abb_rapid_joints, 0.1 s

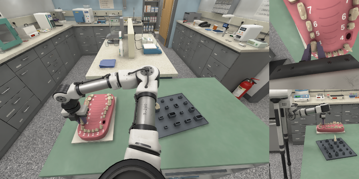R joints 19 102 -96 116 99 -80 96, 585 276 78, 0 -1 -100, 0 -100 1, 20. Torso joints 669. Base. Head -3 42. Camera 253 -5 607, 74 -5 -67, -6 -100 0
MoveAbsJ [18.6,102.3,-96.0,115.6,98.9,-79.7,95.6], vmax, fine, tool0;
g_MoveTo 19.8;
Set_torso [669.0];
Set_base [0.0,0.0,0.0];
Set_head [-3.5,42.0];

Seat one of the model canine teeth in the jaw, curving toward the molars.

MoveAbsJ [18.3,101.6,-96.9,115.7,97.9,-79.1,95.8], vmax, fine, tool0;
g_MoveTo 0.0;
Set_base [0.1,0.0,0.0];
Set_head [-3.4,42.0];
